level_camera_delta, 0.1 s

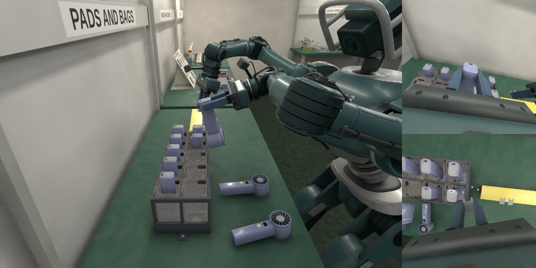R -6 325 875, -27 96 -8, -31 -1 95, 22. L 12 244 682, -95 32 1, 2 0 100, 29. Base. Camera 1351, -1 45 89, 100 2 0

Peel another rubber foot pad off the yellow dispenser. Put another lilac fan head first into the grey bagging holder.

R499501471500494499493 L481501491500500517491 B500500500
